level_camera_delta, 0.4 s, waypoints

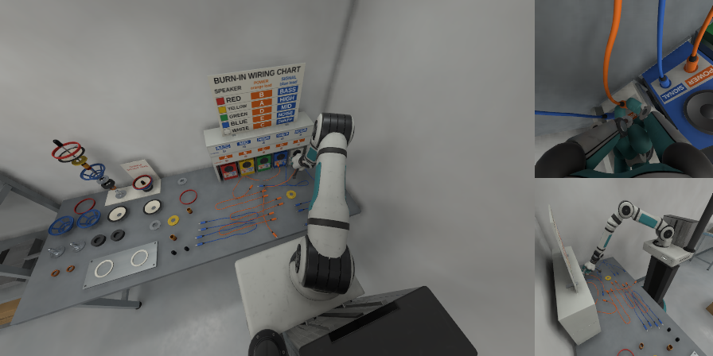R 177 871 783, -19 78 60, -17 -63 76, 24, tips 0 36 66, -13 14 87, 9 6 141, -13 7 143, 16 4 80. Base. Camera 919, 0 80 61, 100 0 0

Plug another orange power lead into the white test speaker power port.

R498499505500500501483t500496528i519484437m490497495r510500497l480501439 B500500500
